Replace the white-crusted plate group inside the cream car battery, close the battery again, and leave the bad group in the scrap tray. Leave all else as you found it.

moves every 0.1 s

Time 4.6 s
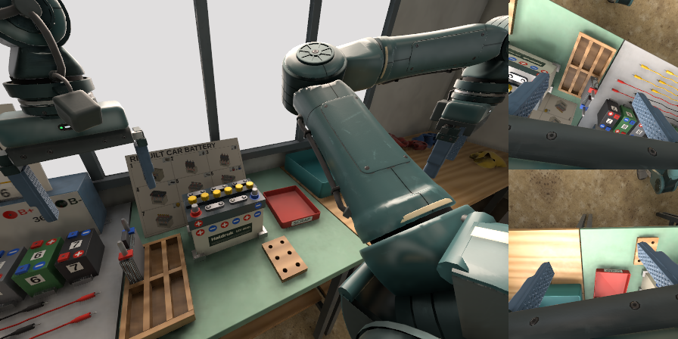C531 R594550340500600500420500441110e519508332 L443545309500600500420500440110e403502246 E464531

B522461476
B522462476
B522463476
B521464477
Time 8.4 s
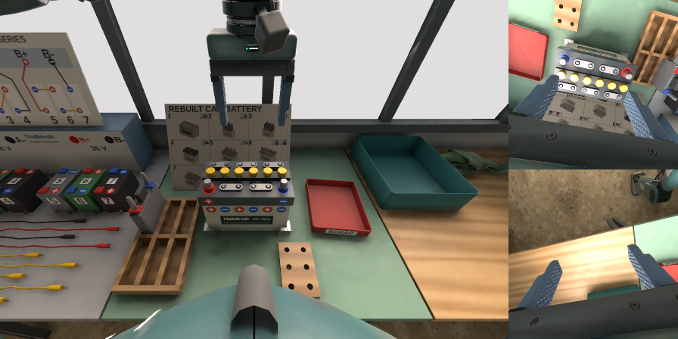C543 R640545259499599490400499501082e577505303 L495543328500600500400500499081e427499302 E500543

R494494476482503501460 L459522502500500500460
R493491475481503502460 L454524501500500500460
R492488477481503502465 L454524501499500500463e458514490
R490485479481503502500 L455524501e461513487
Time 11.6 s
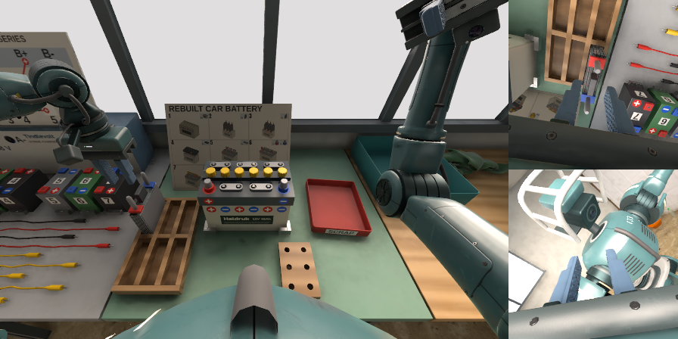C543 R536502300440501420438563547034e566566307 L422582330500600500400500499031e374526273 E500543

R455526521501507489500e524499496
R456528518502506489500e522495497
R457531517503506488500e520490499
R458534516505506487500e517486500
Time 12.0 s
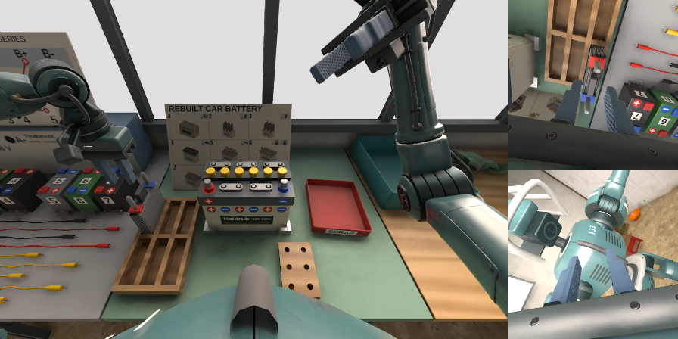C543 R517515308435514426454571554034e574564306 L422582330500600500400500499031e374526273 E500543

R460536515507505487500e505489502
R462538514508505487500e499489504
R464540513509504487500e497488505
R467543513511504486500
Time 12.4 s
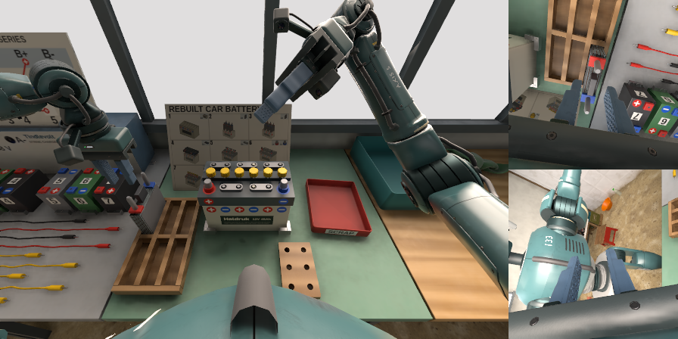C543 R501532314436536432472572564034e575560308 L422582330500600500400500499031e374526273 E500543

R470543513512503485500
R474542513513502485500e493484506
R479540513514502486500e496484505
R485538514514501487500e491488505
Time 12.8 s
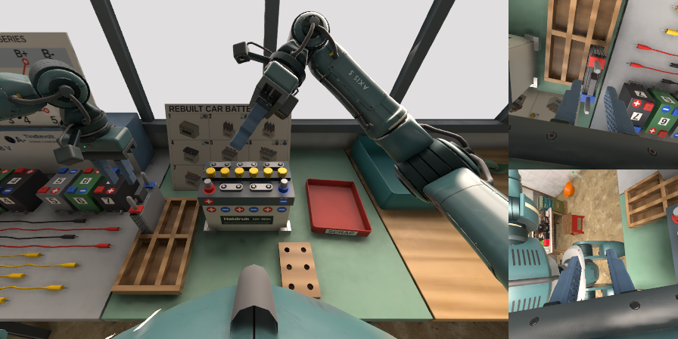C543 R490551320445561443489562578034e571554310 L422582330500600500400500499031e374526273 E500543

R488536514514500487500
R491534515514500487500
R494531515514499487500
R497529517515499487500
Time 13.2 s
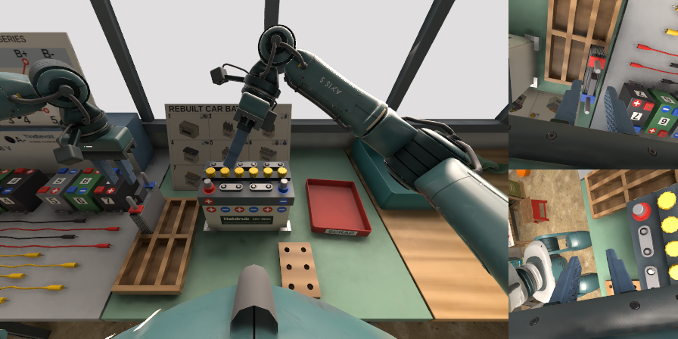C543 R486566327460581458499546589034e565551312 L422582330500600500400500499031e374526273 E500543

R500527518515498488500
R502523519514498488500
R504521520514498488500
R506519521515497488500
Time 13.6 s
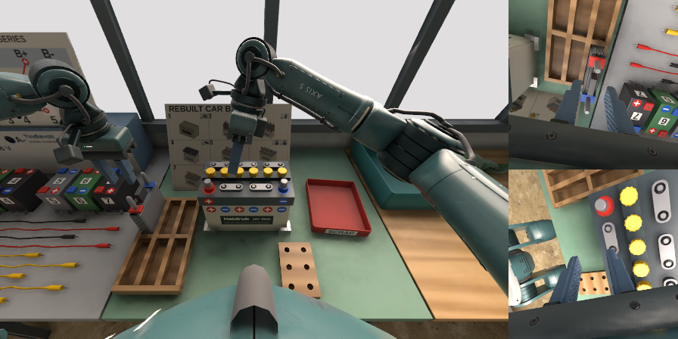C543 R488576335477594475503526597034e561547313 L422582330500600500400500499031e374526273 E500543

R508516522515497488500
R509512522514497488500
R509510522514497488500
R508506519512497490500
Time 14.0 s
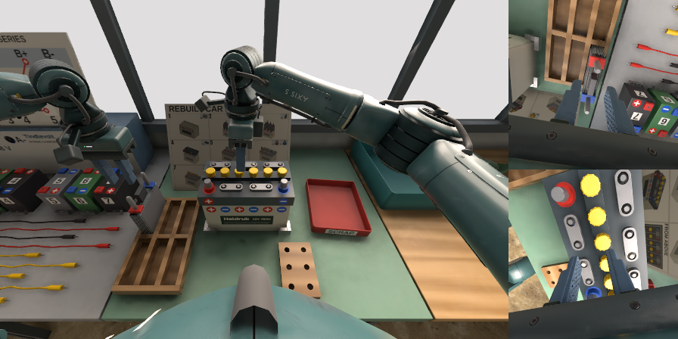C543 R491581345496600495501505600034e558542313 L422582330500600500400500499031e374526273 E500543

R506503513508498494500
R503501507504499497500
hold
hold
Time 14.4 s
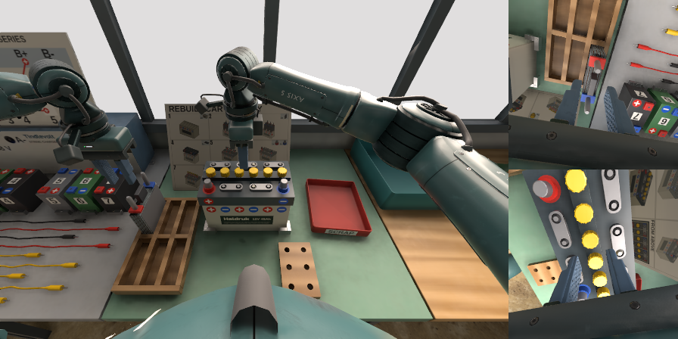C543 R493582347500600500499500600034e557541313 L422582330500600500400500499031e374526273 E500543

hold
hold
R502510499500501500500
R504520499499502501500
R504525500
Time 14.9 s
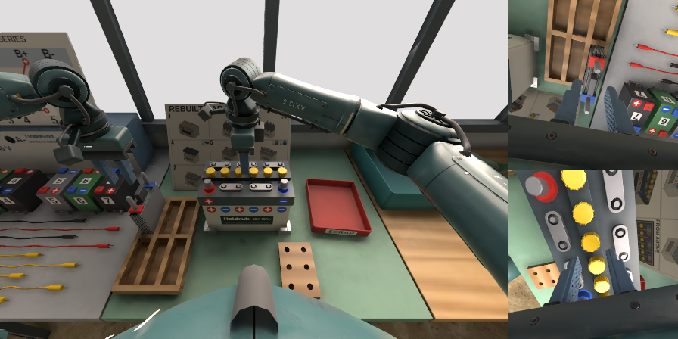C543 R493586347499600500501500600034e558543313 L422582330500600500400500499031e374526273 E500543

R502524500
R500520500
R500514500
R500508500
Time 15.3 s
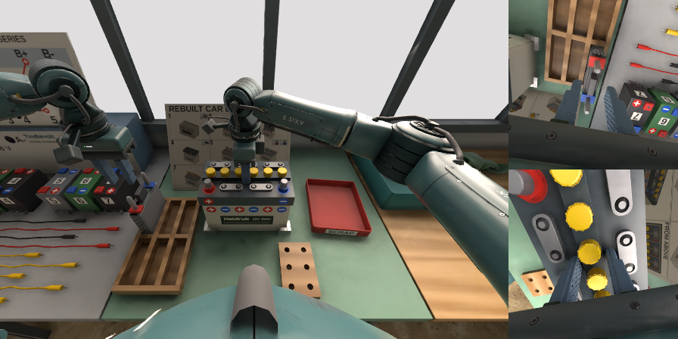C543 R494595347499600499501501600034e559548313 L422582330500600500400500499031e374526273 E500543

hold
hold
hold
R500500500500500500466
hold
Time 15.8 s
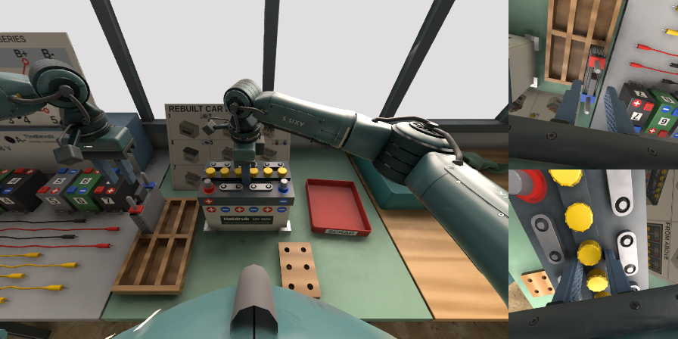C543 R494595347499600499501501600026e559548313 L422582330500600500400500499031e374526273 E500543

hold
hold
R500498500 L500504503
R500496500 L499511509
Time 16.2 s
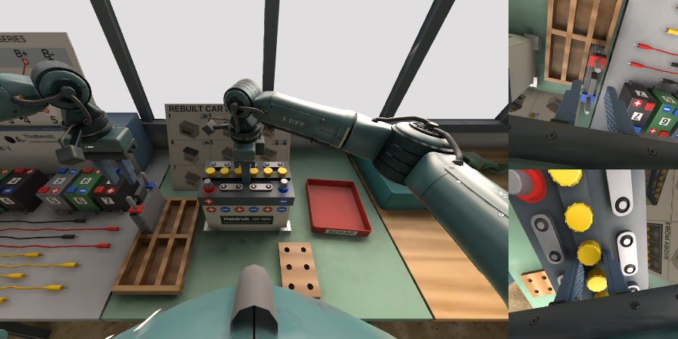C543 R494595347499600499501501600026e559548313 L422584331500600500400500499031e374526273 E500543

R500490500 L497520514
R500482500 L497528517
R502472499 L498531515
R508459496 L498530509501500500500
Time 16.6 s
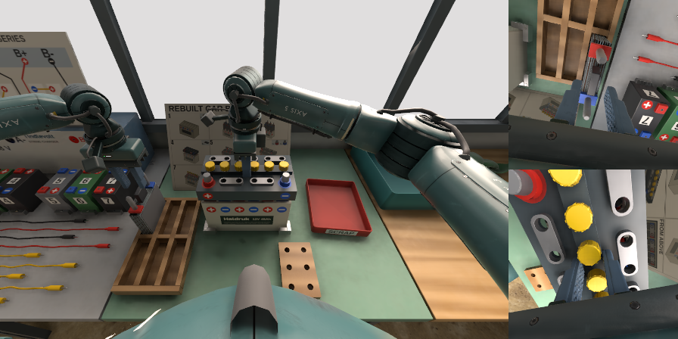C543 R495588346499600499501501600025e560545313 L421596338500600499400500499031e376529278 E500543

R520461490e520477500 L499525502
R533475482e537482496 L500518499
R543489476e549485491 L501511499
R547494474e551487486
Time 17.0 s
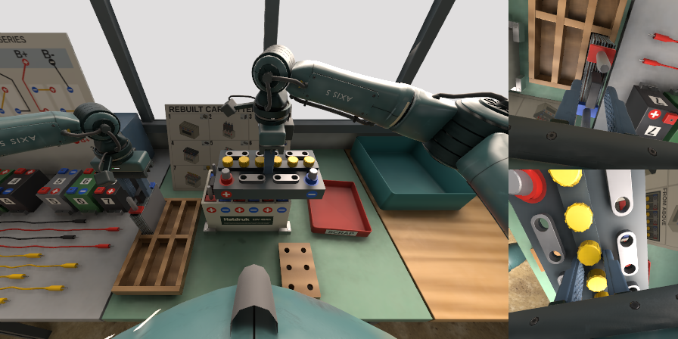C543 R509580338499600500501500600025e575538311 L421604338500600500400500499031e377533279 E500543

R547496474 L500500500
R547498474
R547497475
R546497475
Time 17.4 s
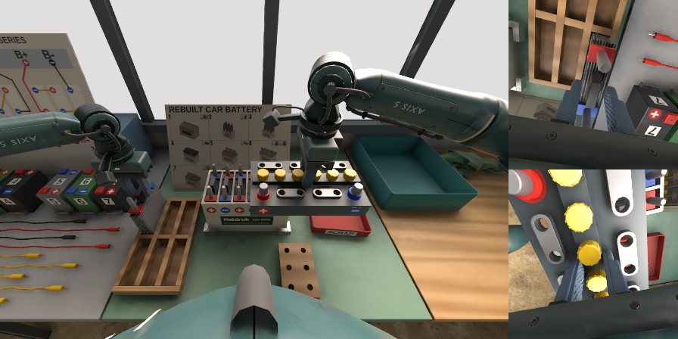C543 R530579327499600500501500600025e596538302 L421604338500600500400500499031e377532279 E500543

R547497474
R546497474
R546497474
R546497474
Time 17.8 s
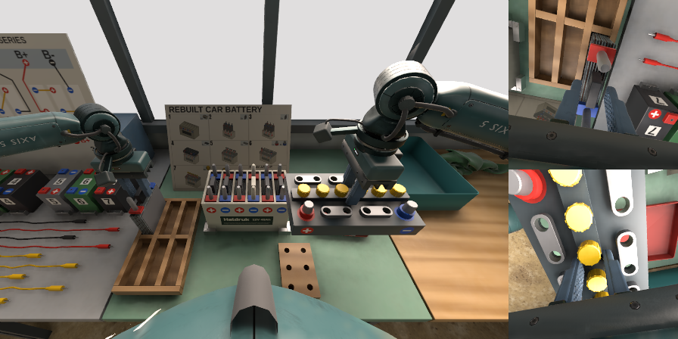C543 R550579316499600500501500600025e614539286 L421604338500600500400500499031e377532279 E500543

R546499475
R545503475
R540511478
R533520482499500500500
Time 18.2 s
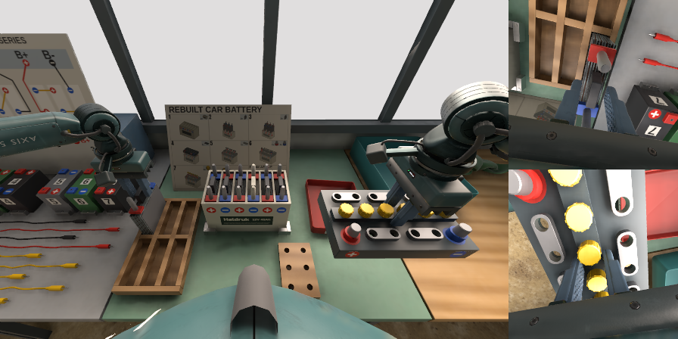C543 R568584306499600500501500600025e627539265 L421604338500600500400500499031e377532279 E500543

R524529486
R514533491
R507535495
R502535498
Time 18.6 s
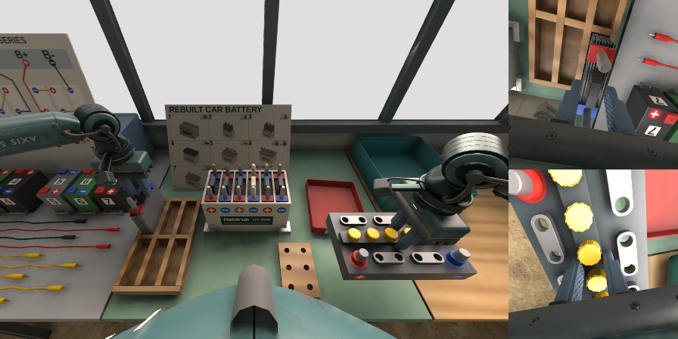C543 R574600303500600500501500600025e630541254 L421604338500600500400500499031e377532279 E500543

R500534499
R499534500
R499534500
R499534499
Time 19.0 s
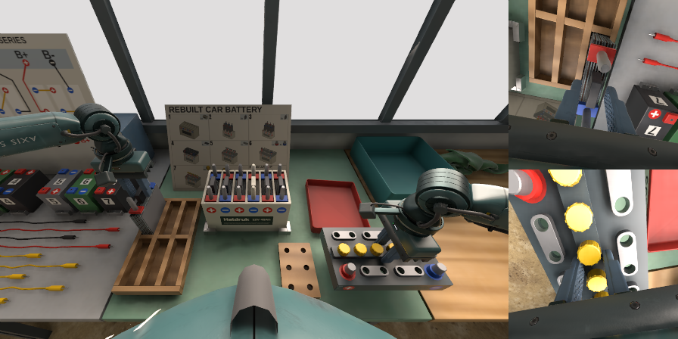C543 R574617303500600500501500600025e630546256 L421604338500600500400500499031e377532279 E500543

R499531499
R499526499
R499519500
R499513499
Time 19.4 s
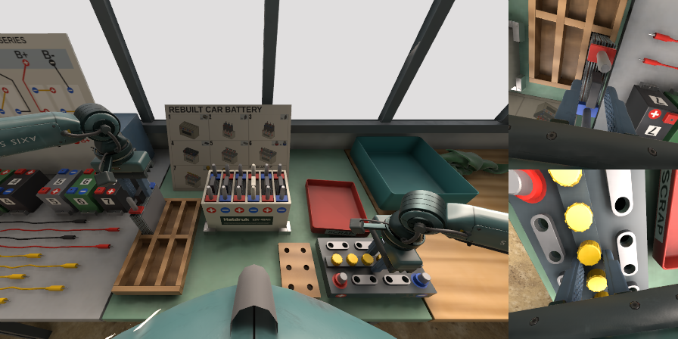C543 R574629303500600500501500600025e628550258 L421604338500600500400500499031e377532279 E500543

R500506500
hold
hold
hold
R500503499499500501510 L500500500500500500469
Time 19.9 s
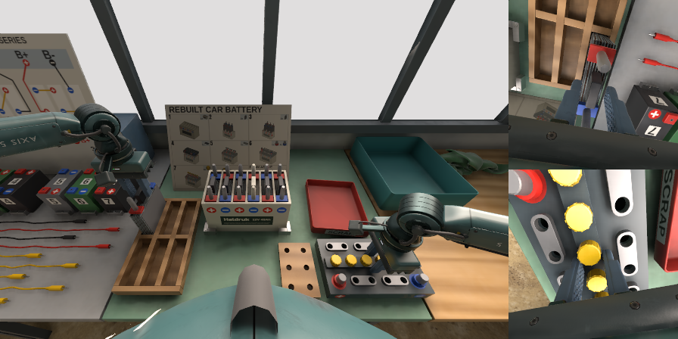C543 R574630303500600500501500600025e628551258 L421604338500600500400500499031e377533279 E500543

R500503499499500501505
hold
R500502501500500500500
hold
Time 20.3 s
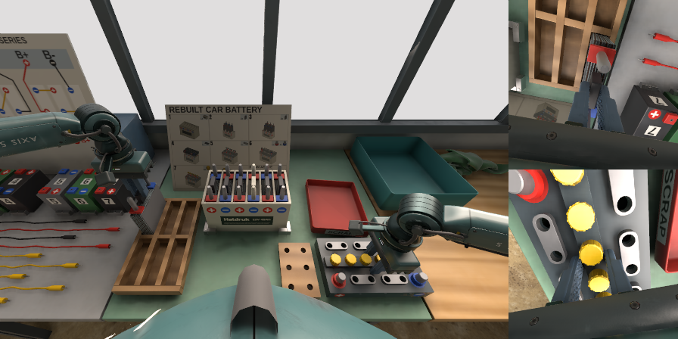C543 R574630303500600500501500600030e628551259 L421604338500600500400500499012e377533280 E500543

hold
R500495499 L500497500
R500484500 L500491500
R497471502500498500500 L500484500
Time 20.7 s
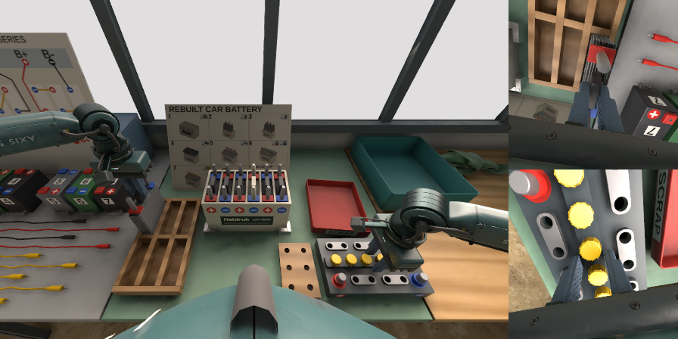C543 R574625303500600499501501600030e629550257 L421603337500600499400500499012e377532279 E500543

R493463504500495500500 L501479501
R486464508500490500500 L501476501
R478471512500485500500e492497525 L501469500
R474476515500482500500 L501461501501499500500e500487497
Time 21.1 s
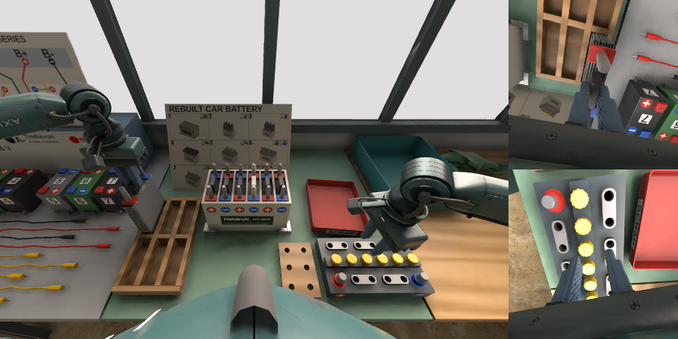C543 R566610307499600500483500599030e628547263 L421592338500600500400500499012e377529278 E500543

R474477516500482499500 L500454501501498500500e501482497
R473477515500482500500 L501448500501495500500
R473479515500482500500 L502448500501491500500
R473478516500482500500 L505449501501487500500
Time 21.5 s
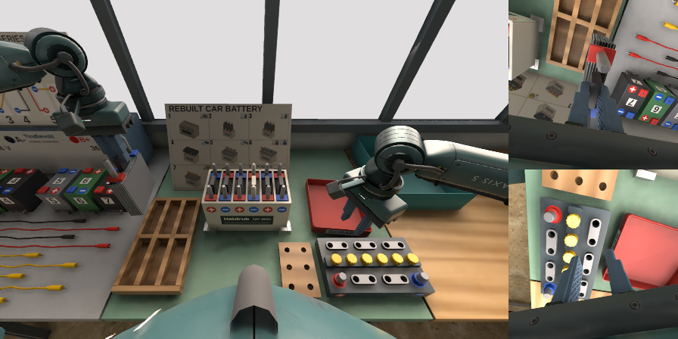C543 R554600314500600500456500590030e620546277 L421571338500600500401500488012e377522277 E500543

R473478516500482500500 L511450502500484500500
R474478515500482500500 L520456504500484500500
R473479515500482500500 L529464506501483500500e519479515
R472481516501482500500 L537474507501484500500e522480517
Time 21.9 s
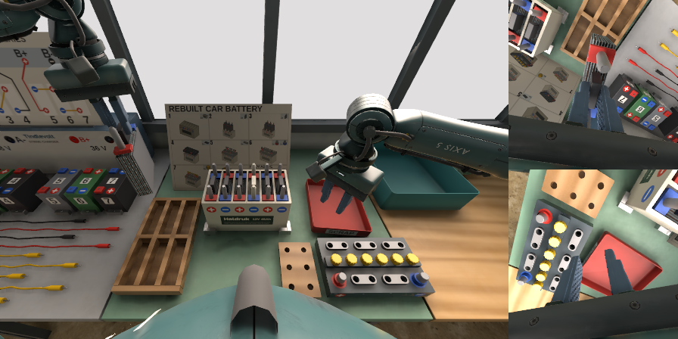C543 R542591321500600499433501575030e611544290 L431555340500600500407500463012e383514282 E500543

R471485517501482500500 L541483508501485500500e525485520
R470489517500482500500 L538490507501488500500e524489518
R469493518500482500500 L530494506500491500500e520491514
R467497518501482500500 L518496503500488500500e513493508
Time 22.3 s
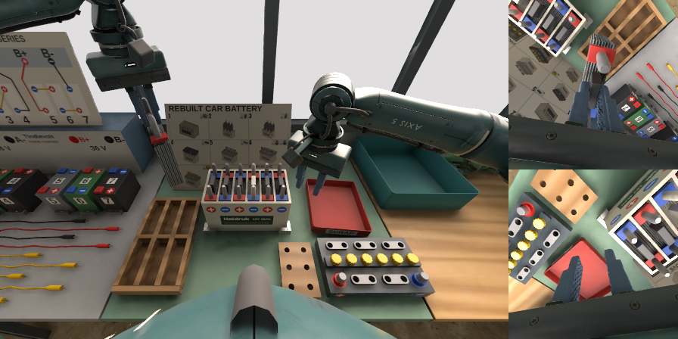C543 R528587329500600499416500554030e598542300 L446552343500600500415500448012e393509290 E500543

R467499518501482500500 L507496501501480500500e505495502
R466500519500482500500 L501496499501469500500e502495499
R466500519500482500500 L500495499500459500500e502493498
R467501519501482500500 L500496499500454500500e502493498
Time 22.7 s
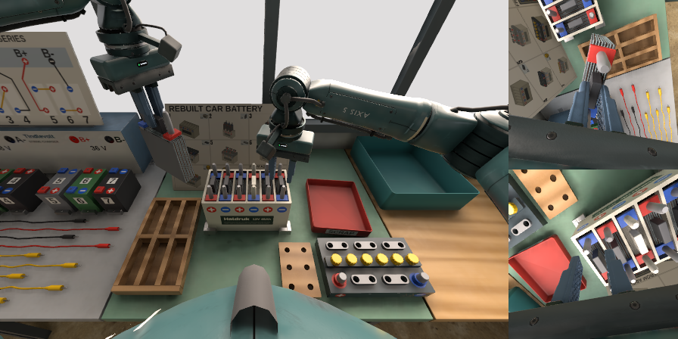C543 R515587337500600499405501532030e583541308 L447552343500600500445500417012e395507290 E500543

R468500519501482500500 L500496500500453500500e502492497
R468504518500483500500 L500496499500452500500e502492497
R470512516500484501500 L500495499500451500500e502492497
R478522512501488501500 L500495500501452501500e502492497
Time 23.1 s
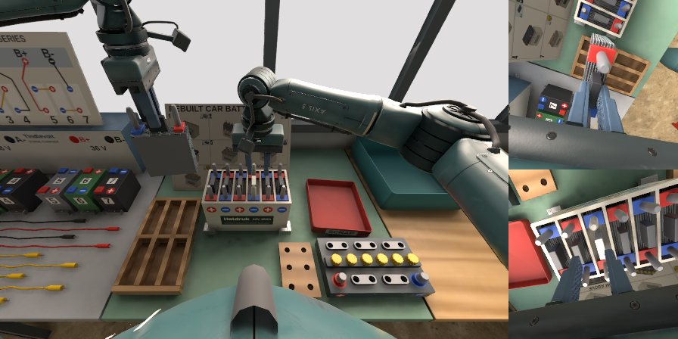C543 R500591346500600499400500504030e567541312 L447552344500600500523500403012e396505289 E500543

R490529506 L501495500501452501500e503492497
R498529501 L501496499500452500500e503491496
R500523500500500500500 L500496499500452500500e503491496
R500514499 L500496499501452500500e503490496
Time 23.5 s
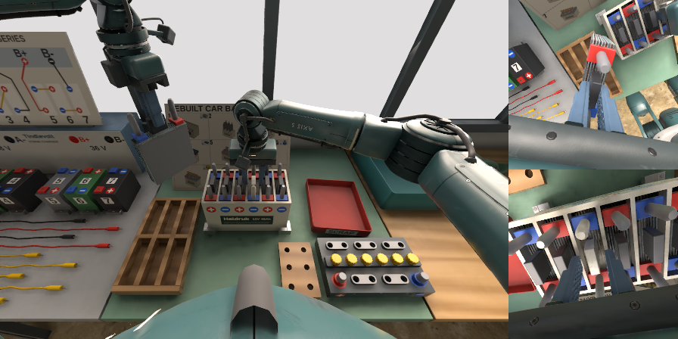C543 R498602347500600500400500501030e564546312 L447552344500600500582500442012e396501288 E500543

L500495499501451500500e503491496
R501501499501500500500 L500495499500457500500e503492497
L500496499500467500500e504493498
R500499500 L501496499500479500500e503495499
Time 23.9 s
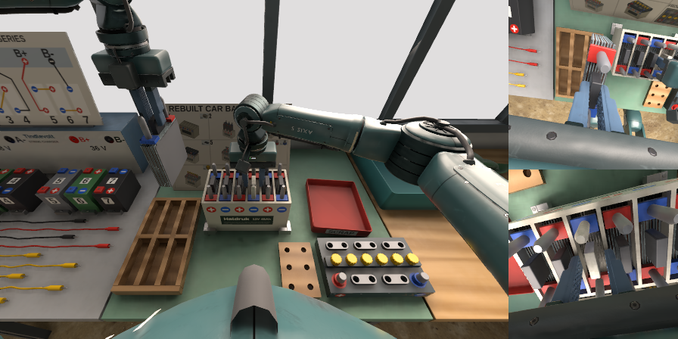C543 R499603347500600500400500501030e564547312 L447552344500600500600500497012e398498287 E500543

Le501497499
L500495499500498500500
hold
hold
hold
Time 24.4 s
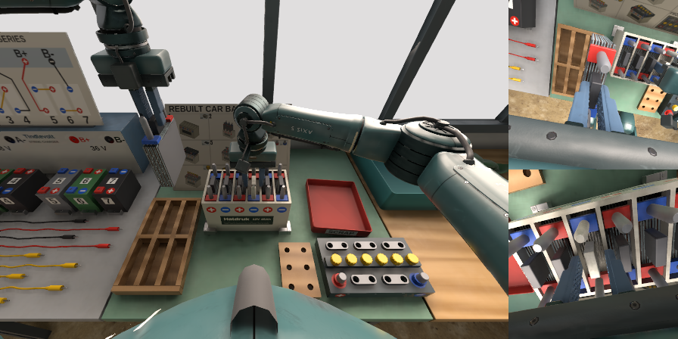C543 R499603347500600500400500501030e564547312 L447553343500600500600500501012e398498286 E500543

hold
R500499498 L501495498
hold
R501499499
hold
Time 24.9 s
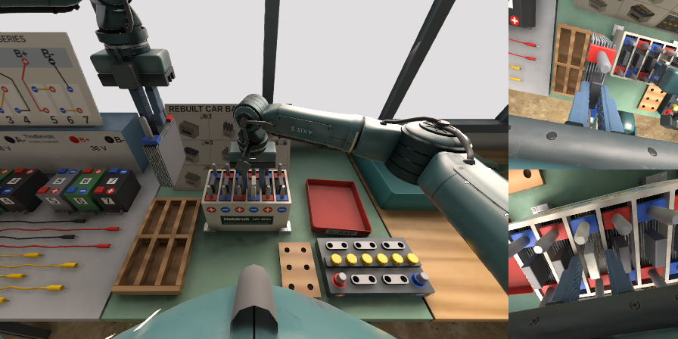C543 R499603347500600500400500501030e564547312 L447552343500600500600500501012e398498286 E500543

hold
R500500500500500500469
hold
hold
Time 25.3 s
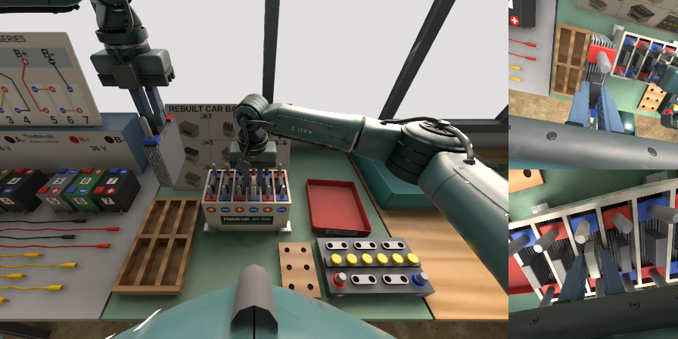C543 R499603347500600500400500501015e564547312 L447552343500600500600500501012e398498286 E500543

hold
hold
hold
R501498499
R501494499
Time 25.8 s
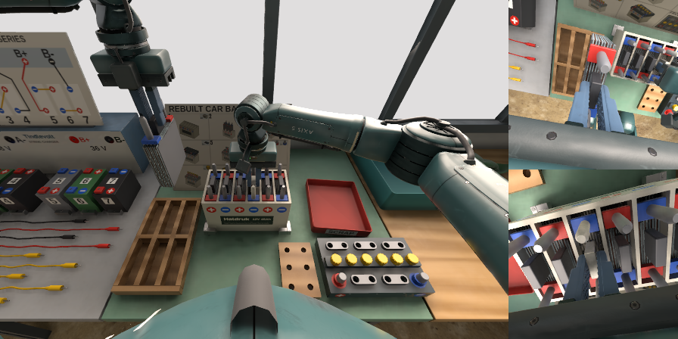C543 R499603347500600500400500501012e564547312 L447552343500600500600500501012e398498286 E500543

R500487499
R500474499
R500461499
R500448499
